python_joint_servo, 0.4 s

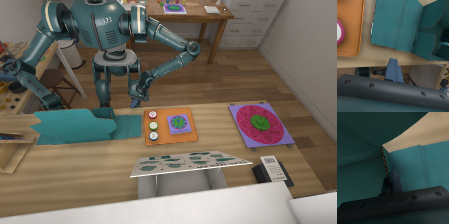R joints 51 36 -65 93 49 -79 48, 522 -172 17, 27 3 -96, 5 -100 -2, 2. L joints 54 66 -83 127 64 -46 68, 368 155 52, 24 -48 -84, 3 -86 50, 0. Torso joints 362. Base. Camera 943 296 774, -59 8 -80, 6 100 6
right.servo_j([0.894, 0.628, -1.134, 1.617, 0.852, -1.387, 0.833])
right.gripper.move(0.002)
left.servo_j([0.950, 1.157, -1.445, 2.211, 1.115, -0.801, 1.183])
left.gripper.move(0.000)
torso.move(0.362)
base.move(0.000, 0.000, 0.000)

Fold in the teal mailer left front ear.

right.servo_j([0.850, 0.647, -1.098, 1.563, 0.952, -1.289, 0.745])
right.gripper.move(0.000)
left.servo_j([0.899, 1.329, -1.434, 2.025, 1.619, -0.603, 0.592])
torso.move(0.361)
